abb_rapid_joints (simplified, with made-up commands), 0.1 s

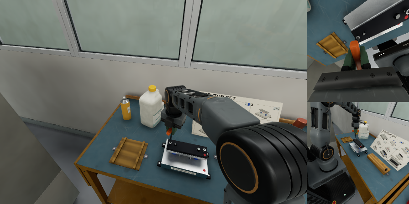R joints -23 14 99 0 67 -133, 458 171 218, 0 0 -100, -40 -92 0, 15. Torso joints 424. Base. Camera 26 182 687, 79 14 -59, 17 -99 0
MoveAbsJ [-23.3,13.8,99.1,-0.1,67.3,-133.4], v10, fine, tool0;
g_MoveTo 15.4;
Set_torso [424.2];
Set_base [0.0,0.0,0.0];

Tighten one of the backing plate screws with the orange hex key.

MoveAbsJ [-23.3,13.9,99.2,0.0,67.1,-106.9], v10, fine, tool0;
g_MoveTo 0.1;
